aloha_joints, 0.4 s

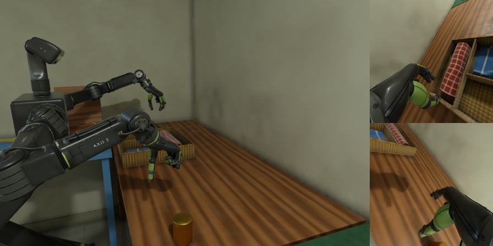R joints 120 105 -105 114 99 -68 -13, 367 -435 148, 3 4 -100, 92 40 5, 94, tips 15 -8 124, 24 101 126, 6 101 125, -10 40 66, -22 40 59. L joints 96 52 -77 71 102 -74 -23, 587 298 215, 0 -1 -100, -73 68 0, 41, tips 15 -18 124, 24 -75 126, 6 -75 125, -10 -40 66, -21 -39 60. Torso joints 314. Base. Camera 122 -1147 488, 40 89 -24, 91 -42 -2
[1.678, 0.901, -1.339, 1.239, 1.787, -1.290, -0.402, 0.43, 0.015, -0.018, 0.124, 0.024, -0.075, 0.126, 0.006, -0.075, 0.125, -0.010, -0.040, 0.066, -0.021, -0.039, 0.060, 2.098, 1.824, -1.830, 1.996, 1.733, -1.181, -0.222, 0.98, 0.015, -0.008, 0.124, 0.024, 0.101, 0.126, 0.006, 0.101, 0.125, -0.010, 0.040, 0.066, -0.022, 0.040, 0.059, 0.314, 0.000, 0.000, 0.000]

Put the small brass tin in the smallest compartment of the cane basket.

[1.698, 0.888, -1.349, 1.149, 1.728, -1.277, -0.336, 0.43, 0.015, -0.019, 0.124, 0.024, -0.075, 0.126, 0.006, -0.075, 0.125, -0.010, -0.040, 0.066, -0.021, -0.039, 0.060, 2.064, 1.846, -1.790, 1.708, 1.692, -1.219, -0.339, 0.97, 0.015, -0.008, 0.125, 0.024, 0.101, 0.126, 0.006, 0.101, 0.126, -0.010, 0.040, 0.066, -0.021, 0.040, 0.059, 0.315, 0.000, 0.000, 0.000]
